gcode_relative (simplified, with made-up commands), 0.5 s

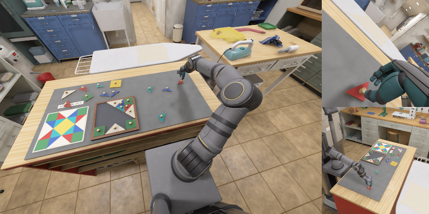R 583 -161 63, 3 0 -100, 99 -13 3, 21, tips 12 23 104, 18 56 106, 4 56 105. Base. Head -14 54. Camera 10 140 574, 56 -14 -81, -25 -97 0

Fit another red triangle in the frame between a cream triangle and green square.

G91 G1 X0.0 Y1.1 Z-13.2 A0.0 B0.0 C0.0 S21.2
